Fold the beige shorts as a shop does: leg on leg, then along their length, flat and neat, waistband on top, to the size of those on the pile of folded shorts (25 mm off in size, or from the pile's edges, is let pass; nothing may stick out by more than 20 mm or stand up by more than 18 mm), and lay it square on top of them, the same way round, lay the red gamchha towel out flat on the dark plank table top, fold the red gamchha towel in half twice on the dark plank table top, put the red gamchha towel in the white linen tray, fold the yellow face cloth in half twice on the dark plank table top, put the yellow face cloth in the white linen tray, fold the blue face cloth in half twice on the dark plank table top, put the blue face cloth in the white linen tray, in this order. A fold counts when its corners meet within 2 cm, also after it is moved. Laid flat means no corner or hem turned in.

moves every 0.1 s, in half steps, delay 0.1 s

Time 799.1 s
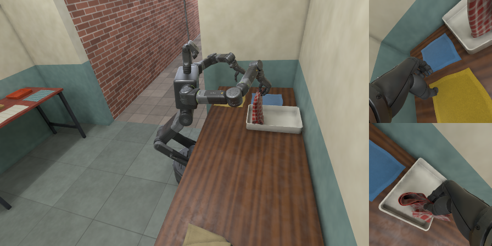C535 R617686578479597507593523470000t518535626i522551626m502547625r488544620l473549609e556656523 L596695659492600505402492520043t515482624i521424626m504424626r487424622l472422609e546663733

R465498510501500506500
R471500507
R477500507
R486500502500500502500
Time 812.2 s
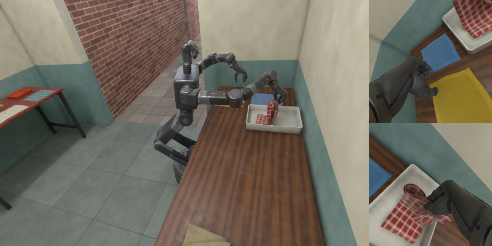C535 R642699567485599504595515474000t519535626i522551626m502547625r488544619l473549609e559663530 L596695659492600505402492520043t515482624i521424626m504424626r487424622l472422609e546664733

R455440511502490504500
R455440511500488502500
R455438513500488500500
R455438513500486500500
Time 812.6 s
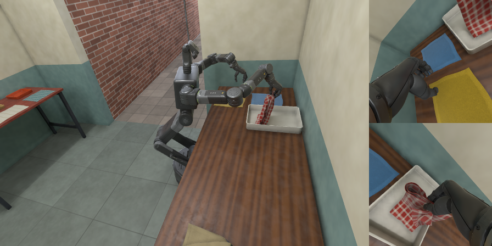C535 R633687570484599503597516481000t519535626i522551626m502547625r488544619l473549609e557657526 L596695659492600505402492520043t515482624i521424626m504424626r487424622l472422609e546663733

R455438513500486502500
R457440513500484502500
R459442511500482500500
R461444509500482500500e488472487
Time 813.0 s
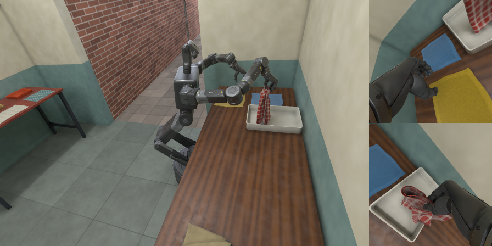C535 R625676573483599501598517491000t519535626i522551626m502547625r488544619l473549609e556653523 L596695659492600505402492520043t515482624i521424626m504424626r487424622l472422609e546663733

R460446507500480500500
R460446505500478500500
R462446500502476498500
R461450496502474498500
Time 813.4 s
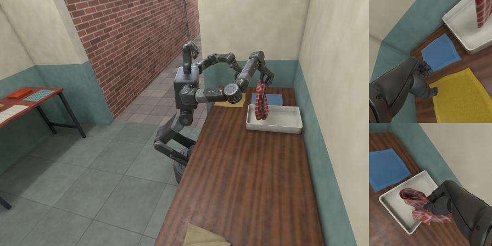C535 R618666574484599499599516505000t519535626i522551626m502547625r488544619l473549609e553648520 L596695659492600505402492520043t515482624i521424626m504424626r487424622l472422609e546664733

R461450494502472498500
R465452492500472498500
R471462491500476498500
R477472495500482498500
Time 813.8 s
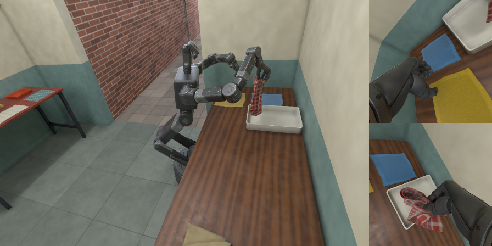C535 R611656573486599497596514523000t519535626i522551626m502547625r488544619l473549609e551645517 L596695659493600505402492520043t515482624i521424626m504424626r487424622l472422609e546664733

R485484496
R494492497502496500500
hold
hold
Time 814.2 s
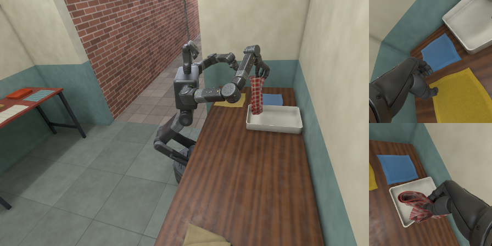C535 R609654572487599496595514529000t519535626i522551626m502546625r488544619l473549609e550644516 L596695659492600505402492520043t515482624i521424626m504424626r487424622l472422609e546664733

hold
B499499500
B495494502
B488486506
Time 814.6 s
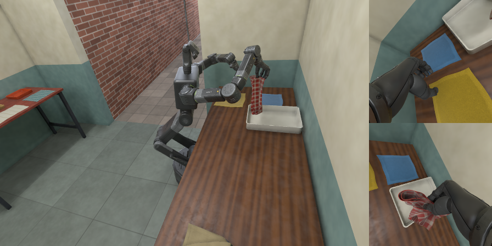C535 R609654572487599496595514529000t519535626i522551626m502546625r488544619l473549609e550645515 L596695659492600505402492520043t515482624i521424626m504424626r487424622l472422609e546664733

B480476511
R489494491 B472467514
B466459517
B462454519
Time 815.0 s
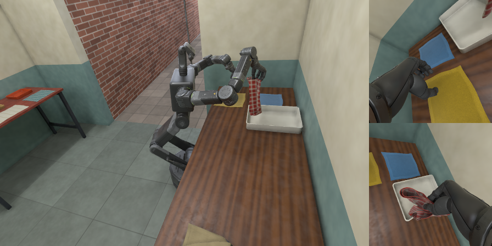C535 R600654567487599496594514532000t519535626i522551626m502546625r488544619l473549609e543645508 L583695653492600505402492517043t515482624i521424626m504424626r487424622l472422609e534664726

B459451521
B459451521
B460452521
B463455519
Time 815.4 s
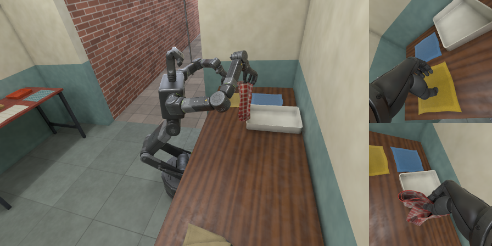C535 R582654555487599495591514538000t519535626i522551626m502546625r488544619l473549609e531644494 L561694640492600504401492511043t515482624i521424626m504424626r487424622l472422609e508664711

B467461517
B472467514
B479476510
B488486506
